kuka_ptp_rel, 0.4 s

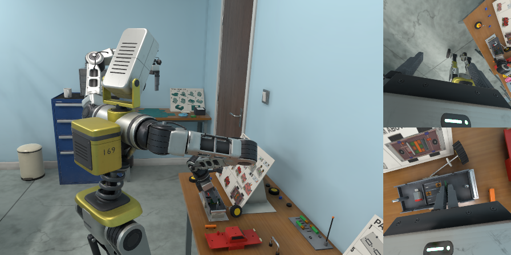R joints 79 41 -118 120 -140 83 -48, 387 -206 66, 37 -29 -88, -61 -79 0, 6. L joints -23 141 40 78 135 -103 21, 421 312 518, 0 0 -100, 0 -100 0, 110. Torso joints 460. Base. Camera -522 -882 721, 71 65 -27, 69 -73 4

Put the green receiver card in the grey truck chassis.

R: PTP_REL {A1 -0.06, A2 0.28, A3 -0.09, A4 0.06, A5 -0.20, A6 -0.15, A7 -0.09}
R: GRIP(0.0)
L: PTP_REL {A1 -0.05, A2 0.04, A3 0.00, A4 -0.03, A5 0.01, A6 0.03, A7 0.00}
